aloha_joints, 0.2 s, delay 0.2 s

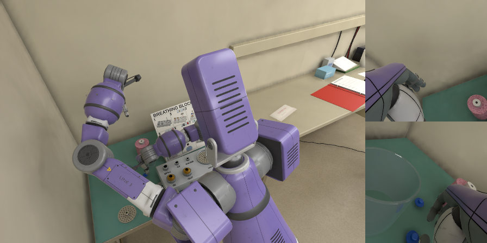R joints 95 4 -93 80 38 -80 88, 542 94 48, -1 -1 -100, 100 -8 -1, 14, tips 17 27 106, 18 67 108, 6 44 75, -10 40 66. L joints 130 27 -73 76 72 -94 46, 597 103 426, 0 0 -100, -100 0 0, 96, tips 15 12 123, 21 -106 124, 4 -106 125, -13 -107 122. Torso joints 470. Base. Camera -171 349 910, 63 -48 -61, -64 -76 -7
[2.268, 0.463, -1.273, 1.325, 1.257, -1.641, 0.810, 1.00, 0.015, 0.012, 0.123, 0.021, -0.106, 0.124, 0.004, -0.106, 0.125, -0.013, -0.107, 0.122, 1.656, 0.066, -1.631, 1.400, 0.659, -1.401, 1.536, 0.14, 0.017, 0.027, 0.106, 0.018, 0.067, 0.108, 0.006, 0.044, 0.075, -0.010, 0.040, 0.066, 0.470, 0.000, 0.000, 0.000]

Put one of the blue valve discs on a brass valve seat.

[2.268, 0.463, -1.273, 1.325, 1.257, -1.641, 0.810, 1.00, 0.015, 0.012, 0.123, 0.021, -0.106, 0.124, 0.004, -0.106, 0.125, -0.013, -0.107, 0.122, 1.645, 0.065, -1.635, 1.393, 0.649, -1.391, 1.539, 0.14, 0.017, 0.026, 0.106, 0.017, 0.067, 0.108, 0.006, 0.044, 0.074, -0.010, 0.040, 0.067, 0.470, 0.000, 0.000, 0.000]
